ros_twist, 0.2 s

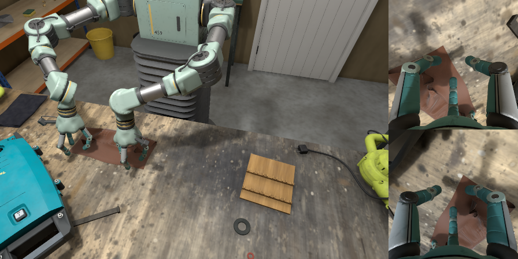R 610 -212 42, 26 -4 -97, -96 8 -26, 54, tips 0 -35 147, 30 17 146, -30 17 146. L 602 22 42, 26 6 -97, 95 15 26, 53, tips 0 35 147, 30 -17 147, -30 -17 146. Base. Camera 1035 388 787, -64 -18 -74, -28 96 1

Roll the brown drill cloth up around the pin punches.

right_twist: {linear: {x: 0.026, y: -0.001, z: 0.006}, angular: {x: 0.01, y: -0.23, z: 0.28}}
right_gripper: {position: 0.053}
right_thumb: {thumb_x: 0.000, thumb_y: 0.000, thumb_z: 0.000}
right_index: {index_x: 0.000, index_y: 0.000, index_z: 0.000}
right_middle: {middle_x: 0.000, middle_y: 0.000, middle_z: 0.000}
left_twist: {linear: {x: 0.036, y: -0.003, z: 0.008}, angular: {x: 0.00, y: -0.21, z: -0.33}}
left_gripper: {position: 0.053}
left_thumb: {thumb_x: 0.000, thumb_y: 0.000, thumb_z: 0.000}
left_index: {index_x: 0.000, index_y: 0.000, index_z: 0.000}
left_middle: {middle_x: 0.000, middle_y: 0.000, middle_z: 0.000}
cmd_vel: {linear: {x: 0.000, y: 0.000}, angular: {z: 0.00}}
